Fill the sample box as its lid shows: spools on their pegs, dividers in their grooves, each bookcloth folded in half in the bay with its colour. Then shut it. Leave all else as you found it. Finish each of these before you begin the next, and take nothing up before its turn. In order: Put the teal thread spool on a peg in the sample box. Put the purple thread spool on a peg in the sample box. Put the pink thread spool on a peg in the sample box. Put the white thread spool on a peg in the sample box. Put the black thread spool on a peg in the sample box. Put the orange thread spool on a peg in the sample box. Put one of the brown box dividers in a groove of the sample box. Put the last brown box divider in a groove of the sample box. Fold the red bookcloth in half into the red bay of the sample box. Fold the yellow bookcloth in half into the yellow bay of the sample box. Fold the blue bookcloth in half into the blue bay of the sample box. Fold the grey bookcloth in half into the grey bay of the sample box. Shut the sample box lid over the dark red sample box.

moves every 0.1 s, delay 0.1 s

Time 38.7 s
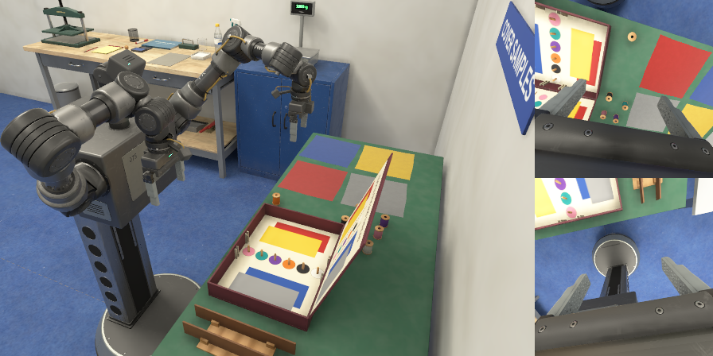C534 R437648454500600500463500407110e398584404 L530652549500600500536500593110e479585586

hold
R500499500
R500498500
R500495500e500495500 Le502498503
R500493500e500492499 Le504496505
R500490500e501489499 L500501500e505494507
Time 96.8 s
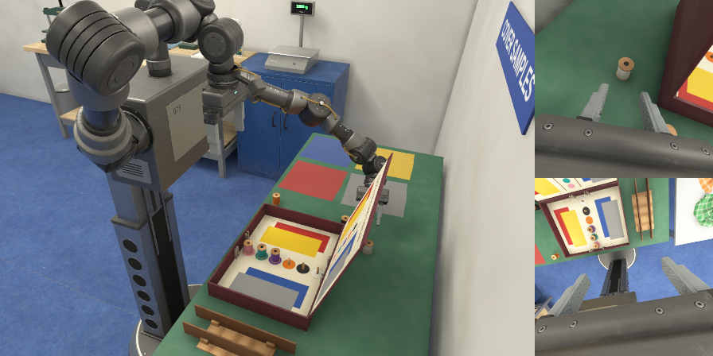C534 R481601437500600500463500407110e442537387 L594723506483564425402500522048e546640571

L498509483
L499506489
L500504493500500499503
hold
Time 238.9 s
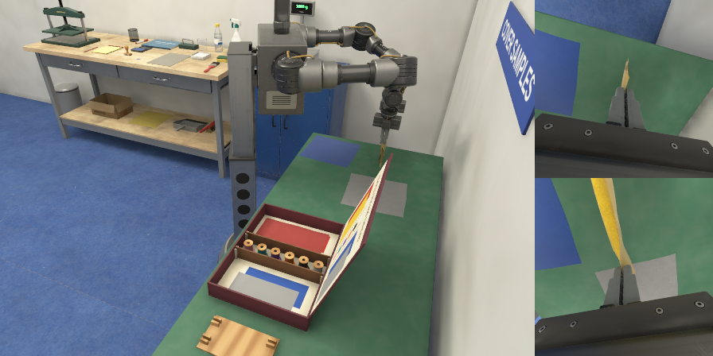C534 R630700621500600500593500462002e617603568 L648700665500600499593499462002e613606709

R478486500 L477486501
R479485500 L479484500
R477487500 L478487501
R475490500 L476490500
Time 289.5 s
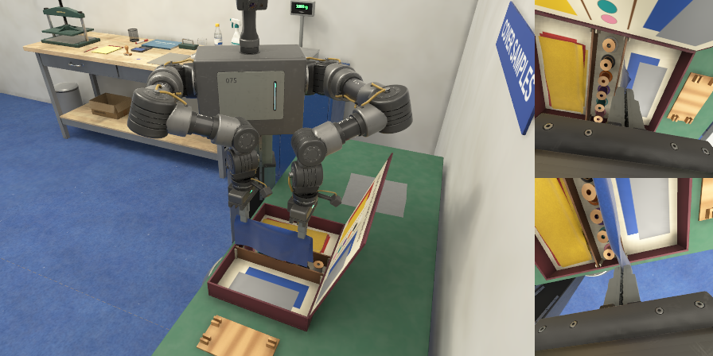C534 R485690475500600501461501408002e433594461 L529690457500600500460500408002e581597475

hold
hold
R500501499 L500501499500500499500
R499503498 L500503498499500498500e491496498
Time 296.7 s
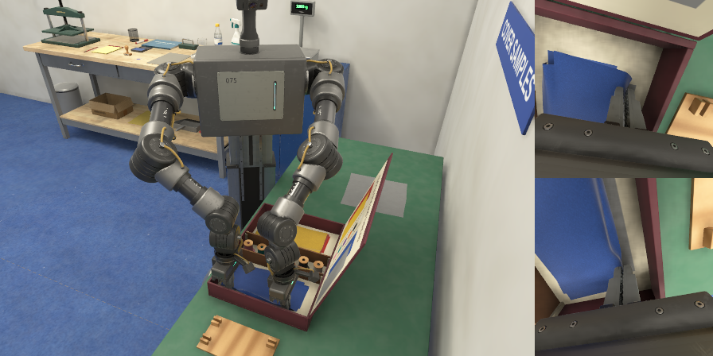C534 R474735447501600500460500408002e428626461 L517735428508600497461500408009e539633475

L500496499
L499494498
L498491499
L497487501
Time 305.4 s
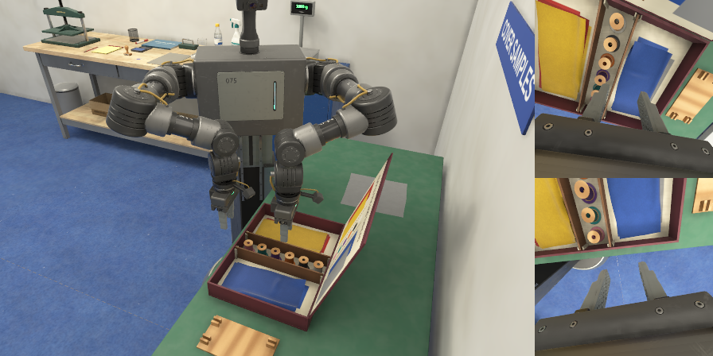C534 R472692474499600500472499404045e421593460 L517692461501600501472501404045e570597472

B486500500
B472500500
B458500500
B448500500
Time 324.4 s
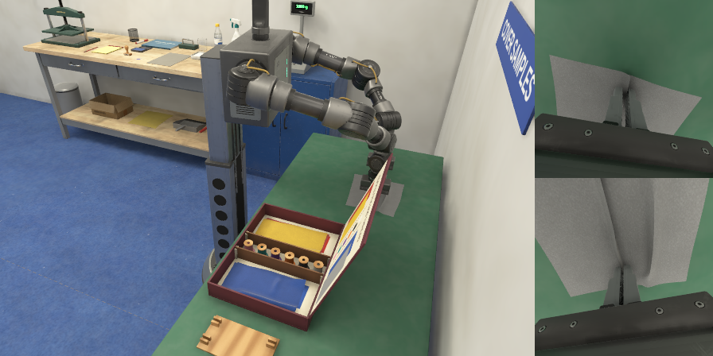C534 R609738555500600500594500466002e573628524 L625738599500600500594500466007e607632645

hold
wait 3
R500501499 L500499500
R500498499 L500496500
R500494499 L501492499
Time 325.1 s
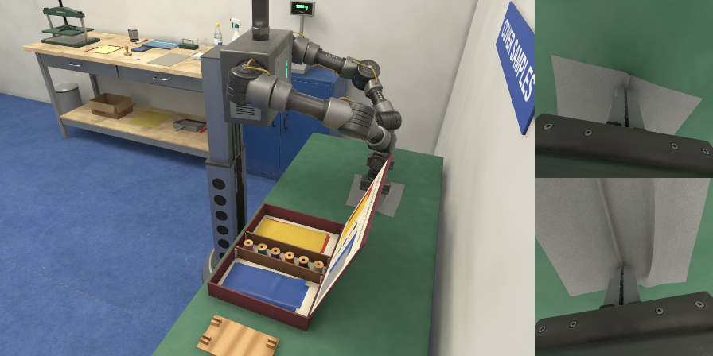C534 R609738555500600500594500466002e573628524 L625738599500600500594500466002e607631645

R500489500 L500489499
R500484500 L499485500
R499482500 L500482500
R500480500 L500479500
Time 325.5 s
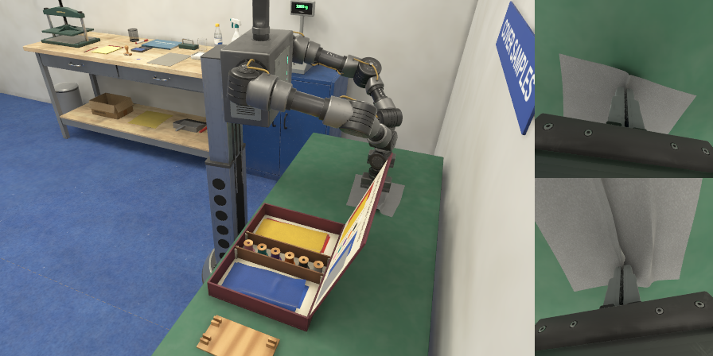C534 R609734554500600500594500466002e574625522 L625734599500600500594500466002e608629646

R500479500 L500479500501499500500
R500479501500500501500 L500479499
R500479500 L500480500
R499479500 L500480500
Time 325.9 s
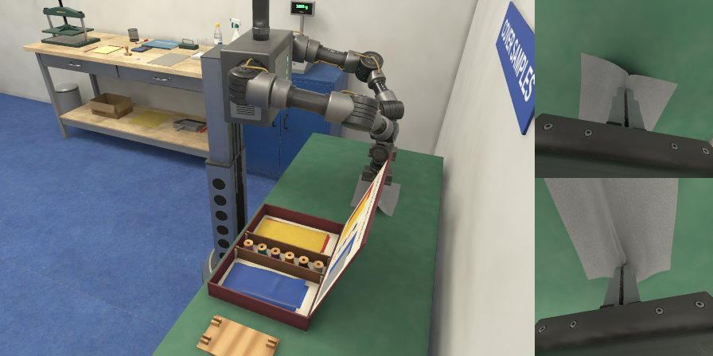C534 R609726554500600500594500466002e574619520 L625725599500600501594500466002e610623648

R500479500 L499480500
R500480501e501484498 L499480499
R500481500e502483499 L500480500
R500481500 L500481500
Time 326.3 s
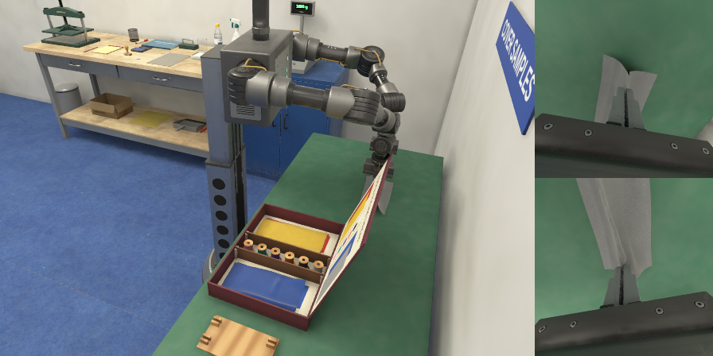C534 R609718554500600500594500466002e574613518 L625717599500600501594500466002e611618649

R500481500 L500481500e502485501
R499481501 L499482500e501485502
R497482501 L499481500500501500500e501485503
R495483502500502500500 L497483501500502501500e500486504
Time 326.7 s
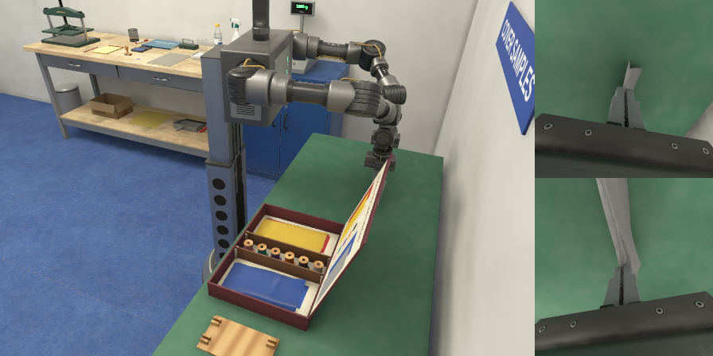C534 R609710555500600500594500466002e574607517 L625709599500600501594500466002e612612651

R492483504500503500500 L496483502500503501500e502487504
R487484505500504500500 L494485503500504500500
R483486507500505500500 L491486503500505500500
R482486508500506500500 L490486504500506500500
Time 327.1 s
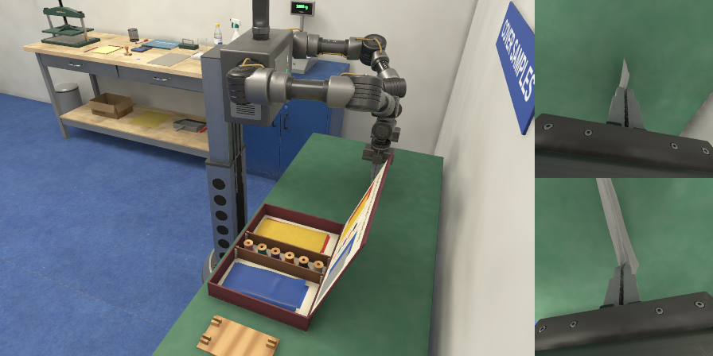C534 R606703556500600500593500463002e573602515 L624703599500600500593500463002e612607652

R480487508500507501500 L490487504500506500500
R480487509500507501500 L490487504500507500500
R480487509500507500500 L489487504500507500500
R480487509500506500500 L489487504500507500500
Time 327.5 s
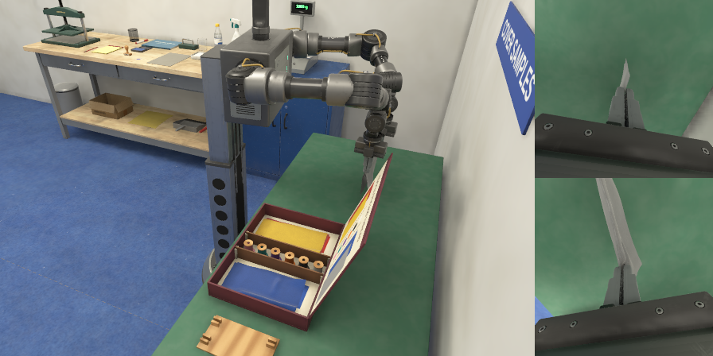C534 R598698559500600500589500454002e572599512 L620697601500600500589500455002e613603655

R479488509500506500500 L489487504500506500500
R479488510500507501500 L489488503500507501500
R479490510500507501500 L488490503500507501500
R479491510500507500500 L488491503500507500500
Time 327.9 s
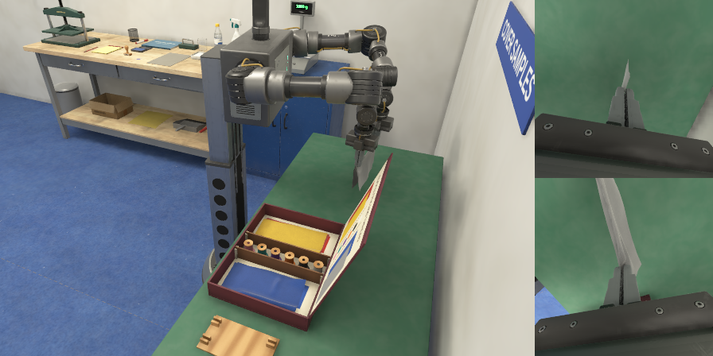C534 R590693563500600500584500446002e572596512 L615692602500600500585500447002e613599658

R478494510500507500500e501495506 L488493504500507500500
R478496511500507500500e502496508 L488496504500507500500
R479498511500507501500e502498507 L488498504500507500500
R482499510500506501500 L489499503500507500500
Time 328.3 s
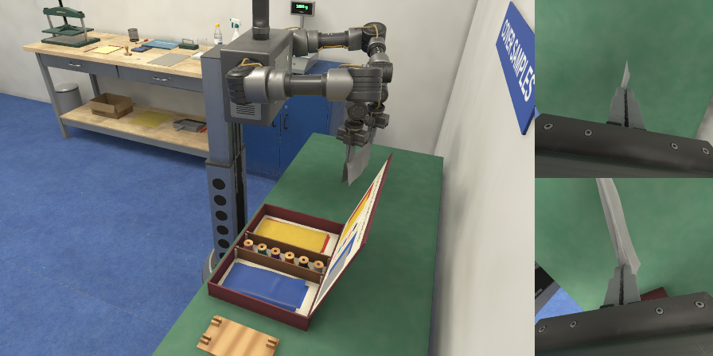C534 R581690567500600500579500438002e572594513 L611689604500600500579500439002e613596659

R485500508500505500500 L491500502501506500500
R489500505500504500500 L494500501
R492500503 L496500500500502501500
L498500500
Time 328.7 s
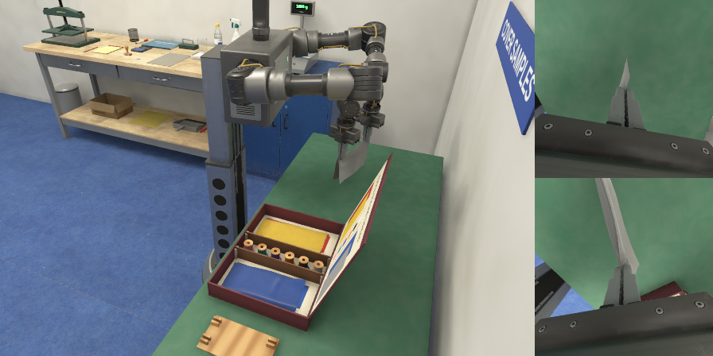C534 R575690570500600500574500432002e573595516 L607689605500600501574500433002e612596659

hold
hold
hold
hold
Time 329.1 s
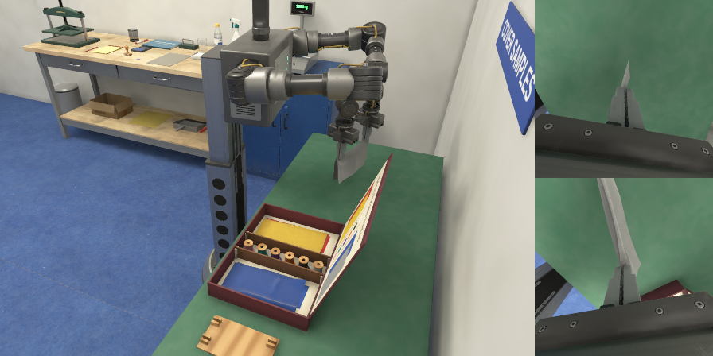C534 R574690571500600500573500432002e573595516 L607689605499600500573501432002e613596660

L500500500500500499500
R500500500500501500500
B500500498
B500500493
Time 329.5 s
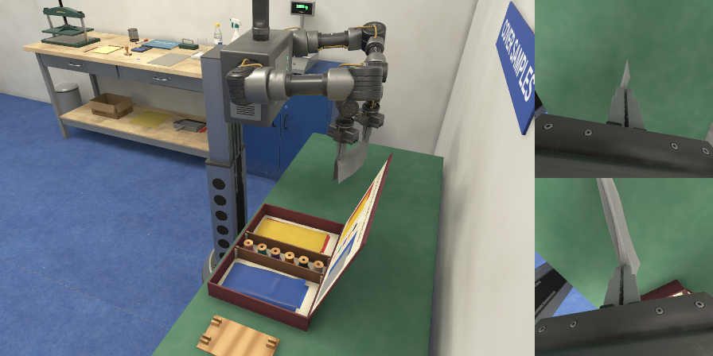C534 R574690570500600500573500432002e573595516 L607689605500600500574500432002e613596660

B499500485
B499500476
L499499498 B499500467
R499500498 B498500460
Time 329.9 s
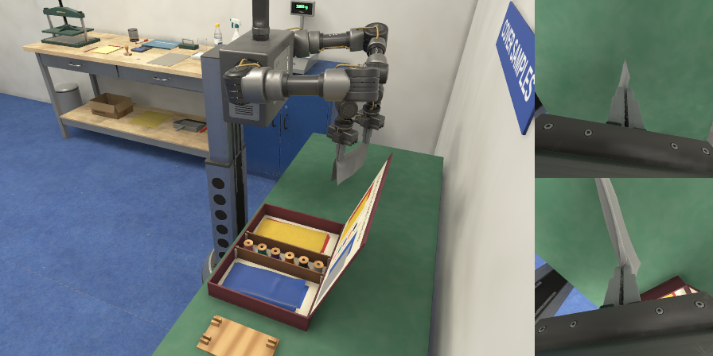C534 R573690567499600500570500429002e569595512 L606690600500600500571500429002e614596655

B498500453
B498500447
B498500441
R499500500 L499500499 B497500436
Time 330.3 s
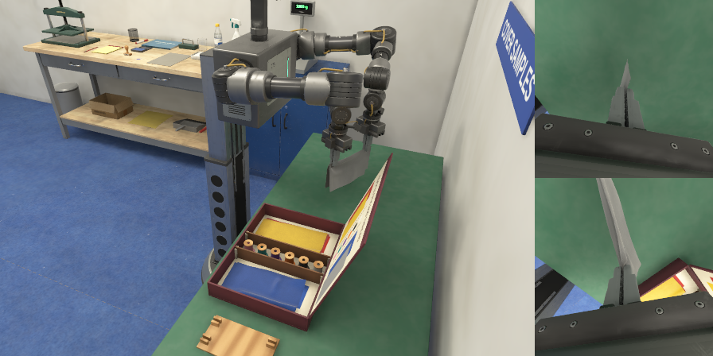C534 R565690555499600500559500420002e553595502 L602689583500600500560500420002e618596636

B497500431
B497500426
B497500422
L500500500500501500500 B496500419
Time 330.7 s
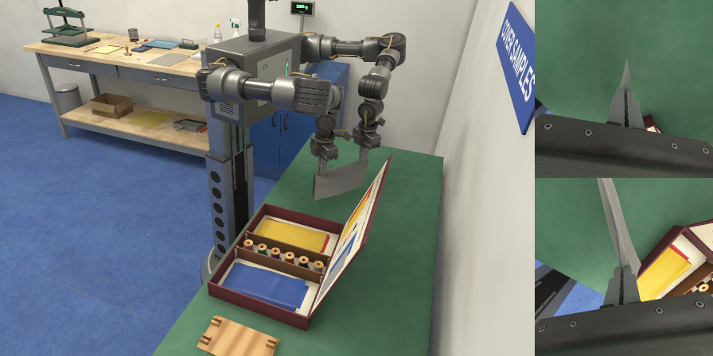C534 R550690540499600500542500409002e528595490 L593689560500600500543500410002e619596609

B496500418
R499499500 B496500417
L499499501 B496500417
B496500417
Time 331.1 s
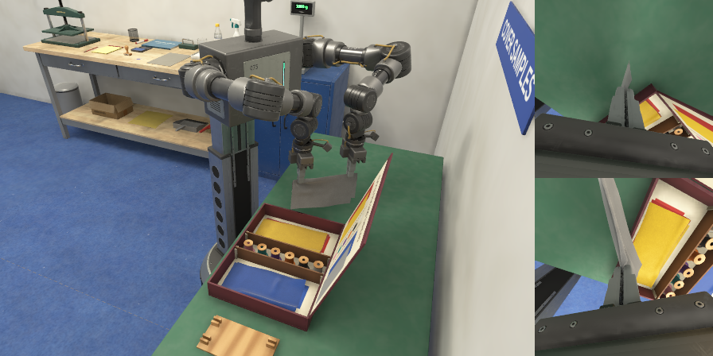C534 R529690527500600500518500402002e496595484 L576690535500600500518500402002e613596576

B497500419
B497500419
B497500423
B497500428
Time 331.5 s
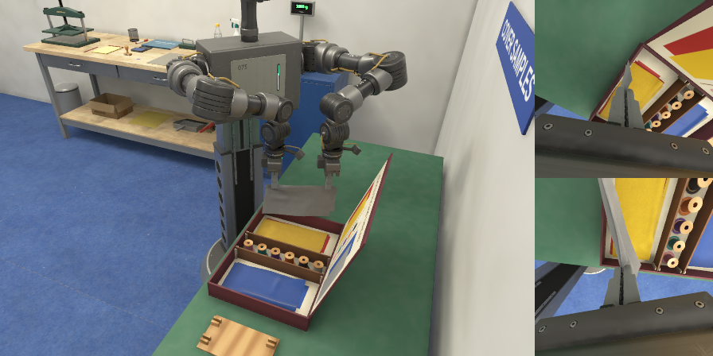C534 R506690519500600500494500400002e463595485 L553689516500600500494500400002e599596546

B497500432
B497500436
B497500443
L501500500 B497500449
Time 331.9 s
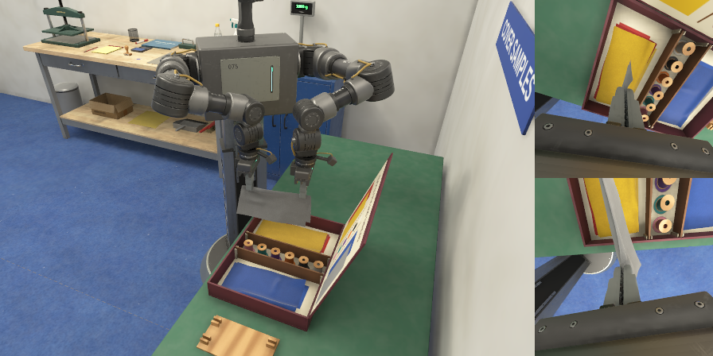C534 R485690517500600500473500404002e436595493 L530689504500600500473500404002e582596524

B498500457
B498500463
R501500500 B499500472
L501500501 B499500480
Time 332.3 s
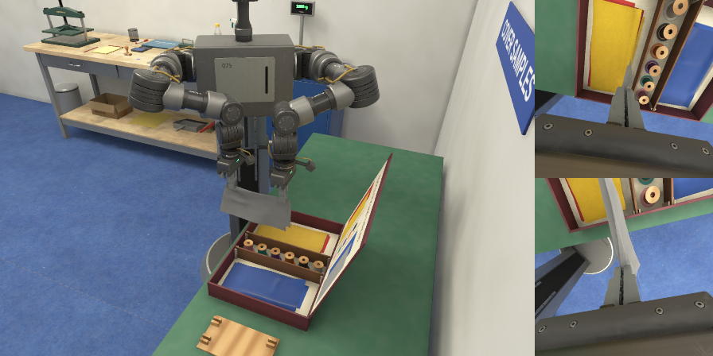C534 R471690518500600500460500408002e419595501 L514689499500600500460500408002e568596512

R502500500 L502500501500499500500 B499500488
B501500495
B510500499
B524500501
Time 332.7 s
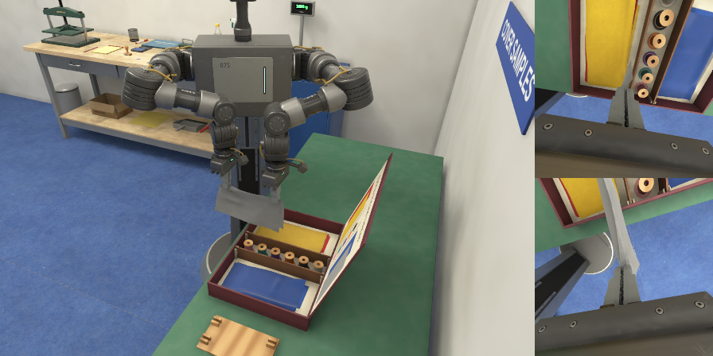C534 R467690519500600500456500410002e415595504 L510689498500600500457500410002e564596509

B538500503
B548500503
B554500503
B554500503
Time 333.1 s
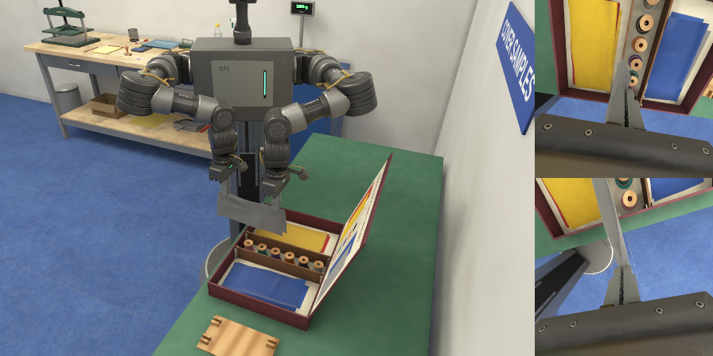C534 R468690504500600500456500410002e415595489 L510689484500600500457500410002e564596494

B547500502
B537500501
B523500501
hold
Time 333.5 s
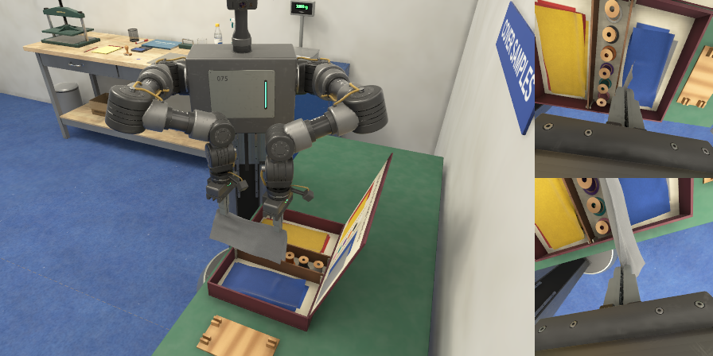C534 R469690482500600501456501410002e416595468 L511690462500600501457501410002e565596474

hold
hold
hold
hold
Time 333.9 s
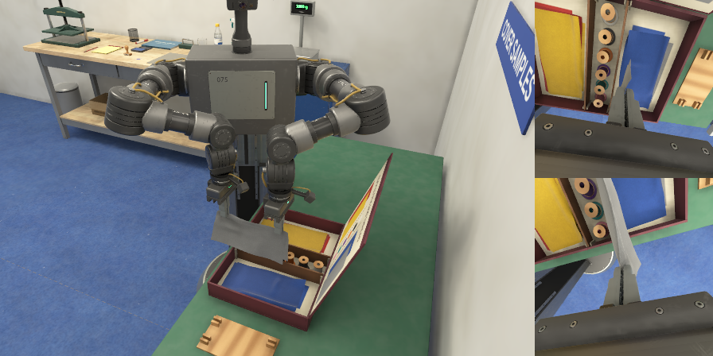C534 R469690481500600500457500410002e417595466 L512689461500600500458500409002e566596472

hold
hold
hold
hold
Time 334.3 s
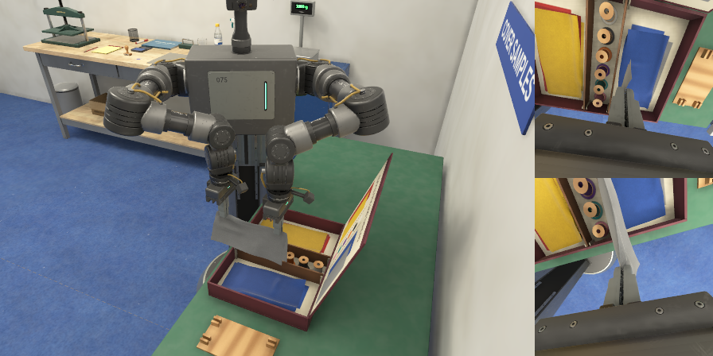C534 R469690481500600501457500410002e416595466 L511690460500600500458501409002e565596472

hold
hold
hold
hold
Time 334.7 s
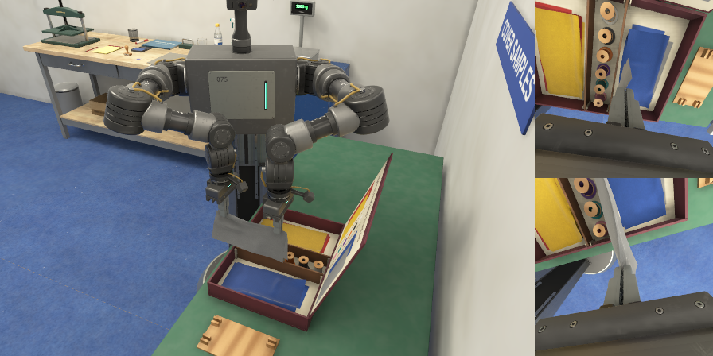C534 R469690481500600500457500410002e416595466 L511689461500600500458500409002e565596472

hold
hold
hold
hold
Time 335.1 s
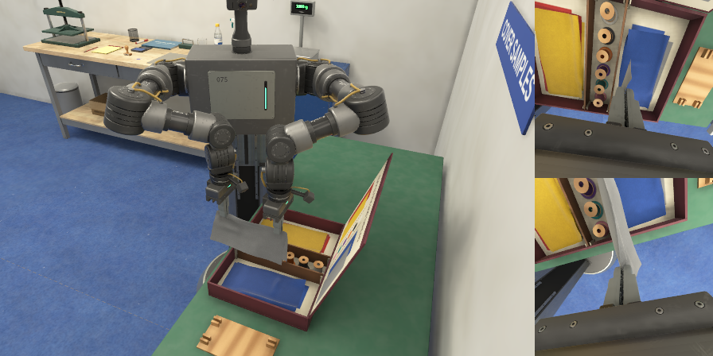C534 R469690481500600500457500410002e416595466 L511689461500600500458500409002e565596472

hold
hold
hold
hold
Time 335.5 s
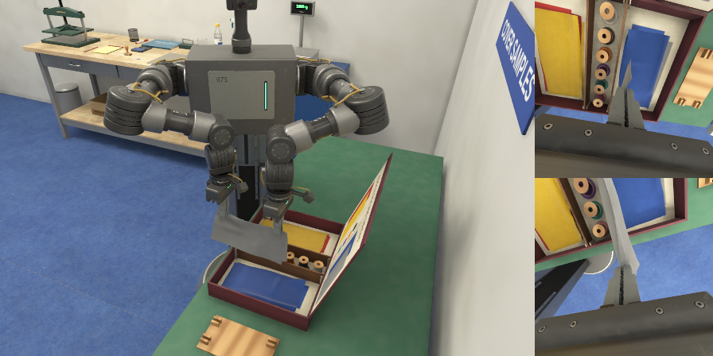C534 R469690481500600500457500410002e416595466 L511689461500600500458500409002e565596472

hold
hold
hold
hold
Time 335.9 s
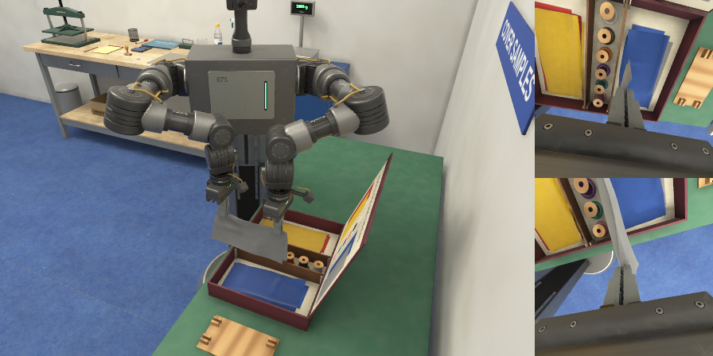C534 R469690481500600500457500410002e416595466 L511689461500600500458500409002e565596472

hold
hold
R502500499 L503500499
R505500497 L506500497e501494501
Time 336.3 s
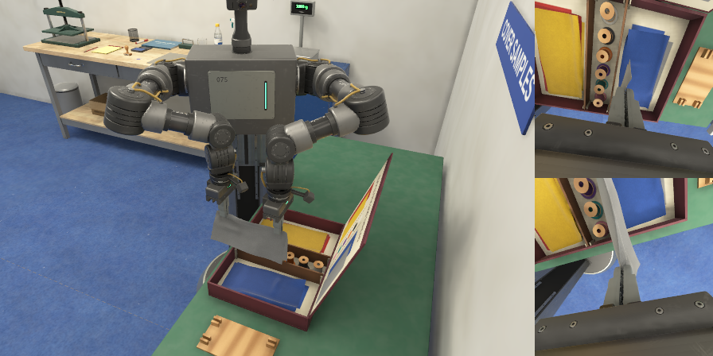C534 R469690481500600500457500410002e416595466 L511689461500600500458500409002e565596472

R511500494500499500500 L511501495499500499500e502488502
R515500491 L515501493499499498500e502491502
R517501490500498500500 L518502492499499498500e507495503
R518500488 L519501490499499498500e510497503
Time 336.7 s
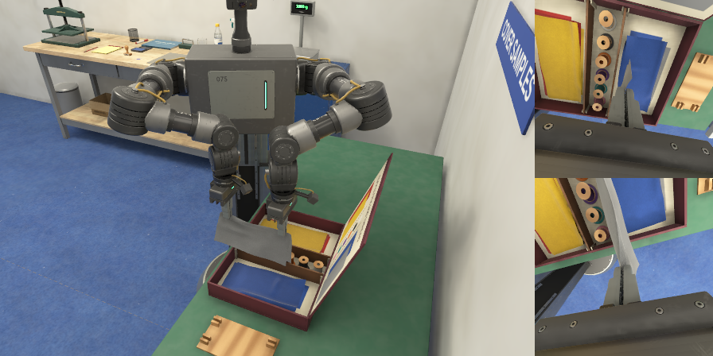C534 R472690479500600501457500410002e419595466 L515690459502600499458500409002e566593472

R518501489499498500500 L519501490499499497500
R518500488 L519501491498499497500
R517502489500499499500 L518501492498498497500
R515503490500499499500 L517502493
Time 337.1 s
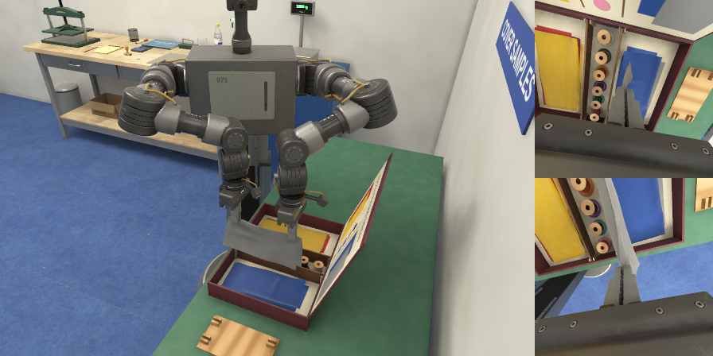C534 R480690474500600500460500409002e426596467 L523690455505600498459500409002e570592473

R512506493 L513505494499499498500
R508509495 L508508496
R504513498 L504510498
R501516500 L501511499
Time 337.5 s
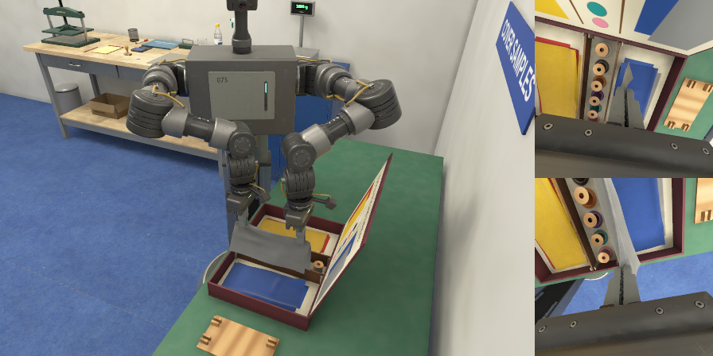C534 R485693471500600500460500408002e430598467 L528692453508600496461500408002e572594474

R500517500 L499512500
R500516500 L499511501
R500515501 L500511501
R500514502 L501510502
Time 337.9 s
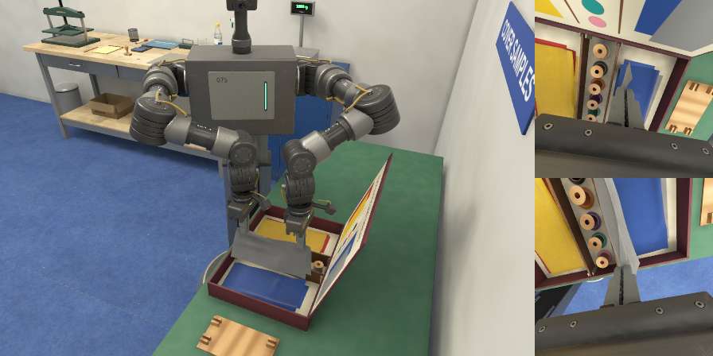C534 R485699471500600500461500408002e431603466 L528697453508600496461500408002e572597473

R501514502 L501509502e503511500
R501514502e505508501 L501508503e503511500
R501513502 L500508503e500507499
R501512502 L500506502e498503499
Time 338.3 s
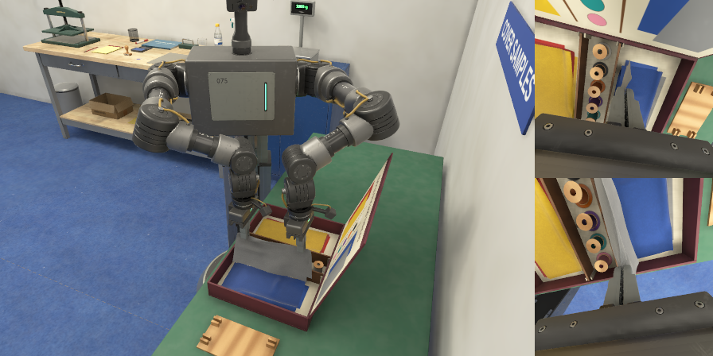C534 R485705472500600500460500408002e432607467 L529701453508600497461500408002e573601473

R500511502 L500506502e500505500
R500507501 L500504501e500503500
Le499500500
hold
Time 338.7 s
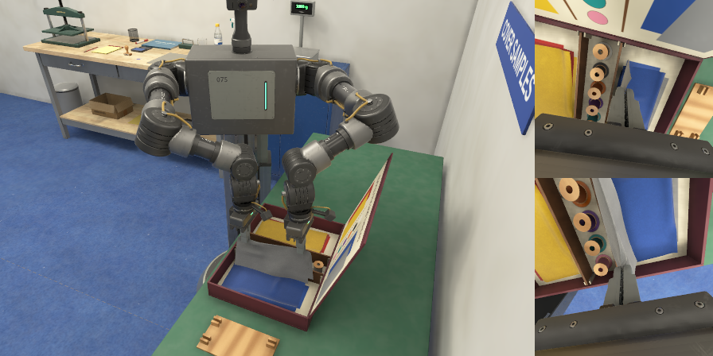C534 R486709472500600500461500408002e433610467 L529703454508600496461500408002e572603473

hold
hold
hold
hold
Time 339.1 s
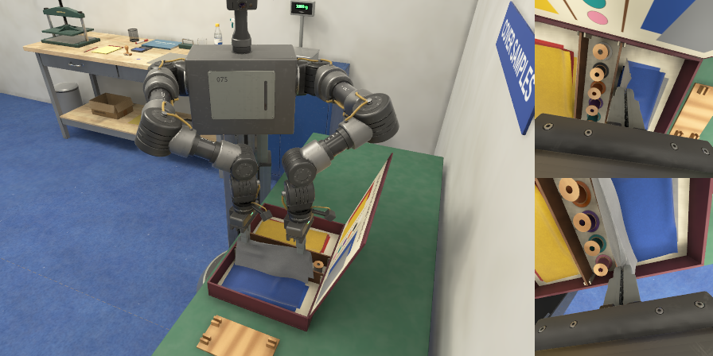C534 R486709472500600500461500408002e433610467 L529703454508600496461500408002e572602473

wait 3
R500501501 L500501500
R500502501 L500502500
R500504500500499501500 L500504500
R500506499 L500505499
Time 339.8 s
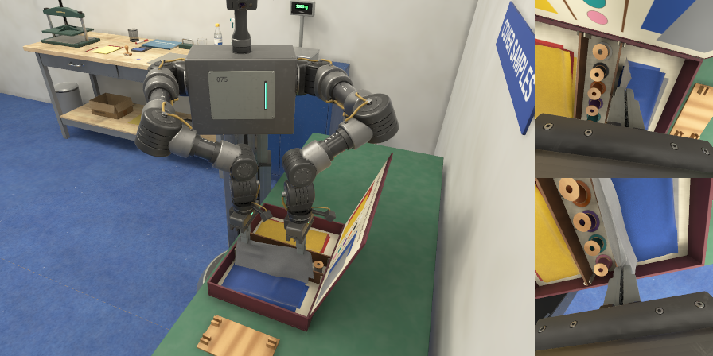C534 R486710472500600500460500408002e433610467 L529704454508600496461500408002e572603473

R499506497 L499506497
R497504494 L498505494
R496502491 L496504491
R495501490 L495503490500499500500
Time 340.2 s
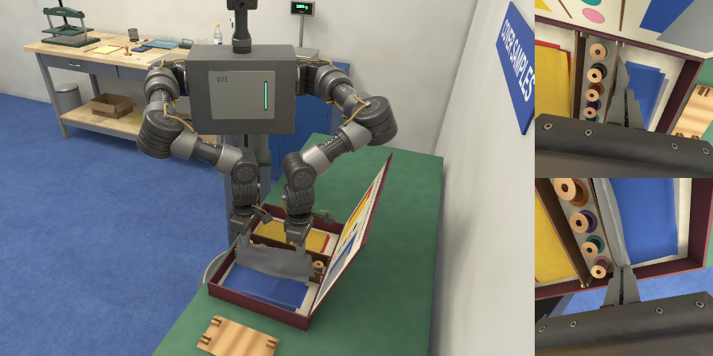C534 R485712471499600500461500408002e433612467 L528706453508600496461500408002e571604472

R495501490 L495503489
R495502490 L496504489
R495502490 L496505490
R495503490 L496505490
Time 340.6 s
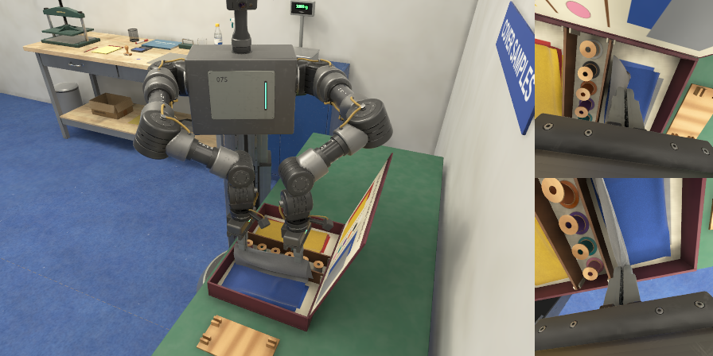C534 R483712467500600500461500408002e431612467 L526707448508600497462500408002e568606471

R496503490 L496505490
R496504490 L496505490
R496504490 L496507491
R496504491 L496507492
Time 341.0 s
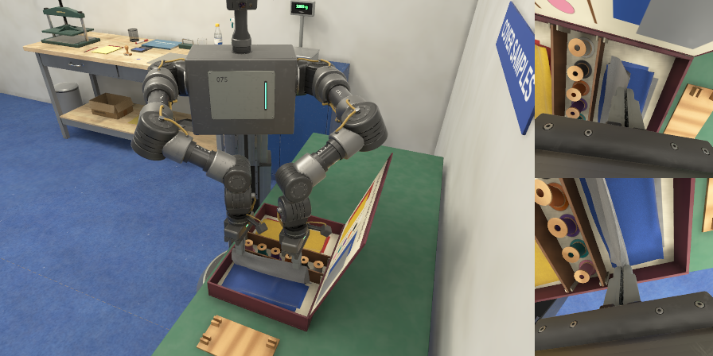C534 R482714463500600500461500408002e430613466 L525709444508600497461500408002e565608471

R496504492 L496507492
R496504493 L496506492
R497504494 L497505494
R498502496 L498503496
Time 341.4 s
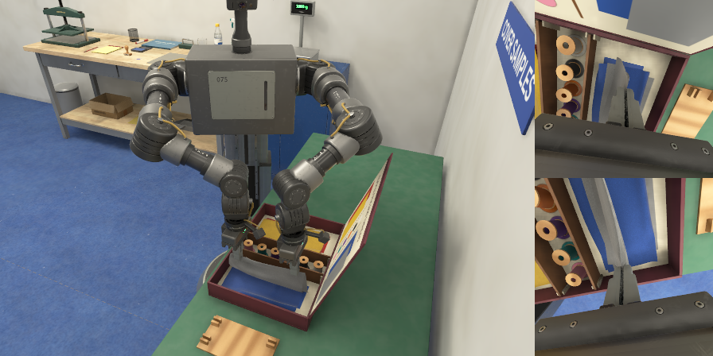C534 R480715459500600500461500408002e429614466 L523712441508600497462500408002e562610470

hold
R500500500
L500500500
hold
hold
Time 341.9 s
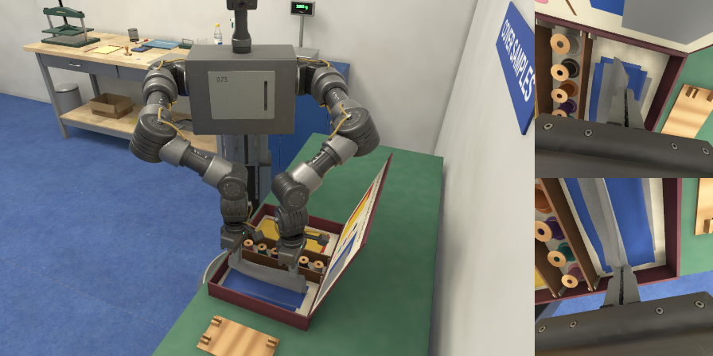C534 R480716458500600500461500408002e429614466 L523713440508600497461500408002e561611470

hold
R500501499 L500501499
R499502497 L499503498
R498504495 L498506496
R497505493 L497508494
